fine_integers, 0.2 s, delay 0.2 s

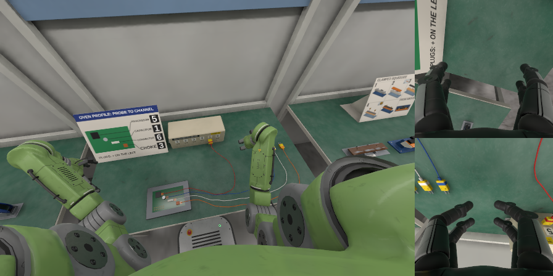R 472 -316 110, 38 -11 -92, 2 99 -11, 37, tips 18 -26 146, 18 26 146, -18 27 146, -18 -27 147. L 418 477 136, 5 -3 -100, -96 -27 -4, 126, tips 18 74 147, 18 -74 147, -18 -74 147, -18 74 147. Base. Head -11 55. Camera 103 -12 772, 56 -11 -82, -18 -98 0
47168,-31567,11040,23,27433,-1586,3689,1847,-2639,14634,1842,2650,14635,-1842,2687,14643,-1842,-2655,14684,41827,47695,13600,-24997,18908,-1010,12610,1842,7402,14656,1843,-7409,14653,-1842,-7409,14653,-1842,7409,14653,0,0,0,-1849,9593

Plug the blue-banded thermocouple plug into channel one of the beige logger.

44730,-41071,9603,-125,27762,-2998,3699,1847,-2647,14632,1842,2659,14629,-1842,2715,14637,-1842,-2665,14679,41886,47662,13607,-24983,18899,-999,12610,1842,7402,14657,1842,-7410,14652,-1842,-7410,14652,-1842,7410,14653,-7,7,0,-1844,9593
